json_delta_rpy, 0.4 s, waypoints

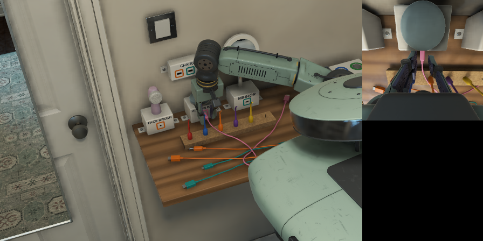R 747 24 43, 19 -2 -98, -9 -100 0, 26. Base. Camera -370 500 1012, 73 -26 -63, -40 -91 -9

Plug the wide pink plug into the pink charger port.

{"arm": {"position": {"x": -11.3, "y": -34.3, "z": 58.9}, "rotation": {"roll": -0.1, "pitch": -2.1, "yaw": -0.6}}, "base": {"forward": 0.1, "left": 0.0, "turn_left": 0.0}}
